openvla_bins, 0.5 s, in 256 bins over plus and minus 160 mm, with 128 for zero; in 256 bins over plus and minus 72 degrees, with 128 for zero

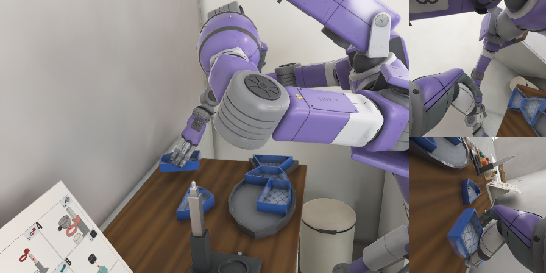R -74 67 1237, -50 77 41, -13 40 -91, 81, tips 15 -2 125, 22 94 125, 4 94 125, -12 88 122. L 117 -157 970, -6 67 74, -66 53 -53, 16, tips 15 -31 125, 21 -63 125, 4 -62 125, -13 -63 121. Base. Camera 1417, -8 -92 -39

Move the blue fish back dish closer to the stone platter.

142 126 161 126 107 119 176 128 128 128 128 128 128 128 128 128 128 128 128 128 128 128 128 128 128 44 128 128 128 128 128 128 128 128 128 128 128 128 128 128 128
